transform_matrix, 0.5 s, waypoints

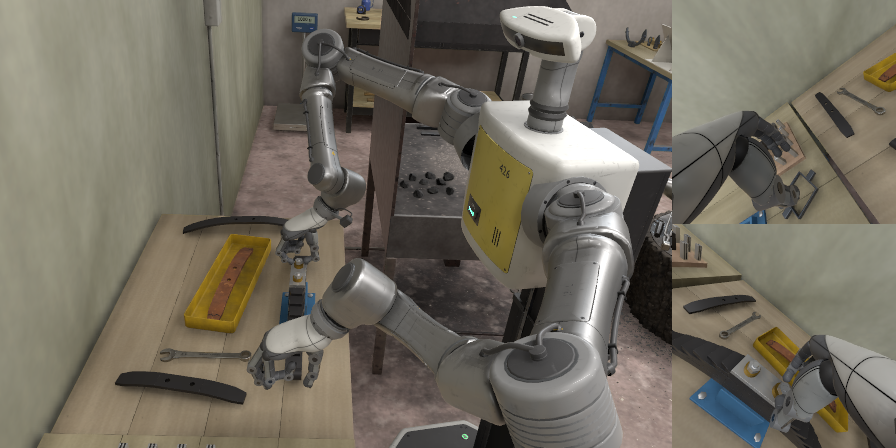R 460 -257 147, -1 0 -100, 99 -10 -1, 11, tips 16 31 123, 18 70 123, 7 47 80, -11 43 71. L 541 195 233, 0 0 -100, -98 18 0, 50, tips 13 -17 134, 26 -84 135, 7 -84 135, -11 -44 72. Base. Camera 624 850 939, -19 -83 -52, -98 19 5
right matrix: 0.103 0.995 -0.007 0.460 0.995 -0.103 -0.004 -0.257 -0.005 -0.007 -1.000 0.147; gripper: 0.011; thumb: 0.016 0.031 0.123; index: 0.018 0.070 0.123; middle: 0.007 0.047 0.080; ring: -0.011 0.043 0.071
left matrix: -0.179 -0.984 -0.001 0.541 -0.984 0.179 -0.001 0.195 0.001 0.000 -1.000 0.233; gripper: 0.050; thumb: 0.013 -0.017 0.134; index: 0.026 -0.084 0.135; middle: 0.007 -0.084 0.135; ring: -0.011 -0.044 0.072
base: 0.000 0.000 0.000

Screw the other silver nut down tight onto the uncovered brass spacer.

right matrix: -0.840 0.543 -0.007 0.461 0.543 0.840 0.005 -0.256 0.008 0.000 -1.000 0.147; gripper: 0.005; thumb: 0.018 0.037 0.123; index: 0.018 0.070 0.124; middle: 0.007 0.047 0.079; ring: -0.011 0.043 0.070
left matrix: -0.178 -0.984 0.000 0.541 -0.984 0.178 0.001 0.193 -0.001 0.001 -1.000 0.234; middle: 0.007 -0.085 0.135
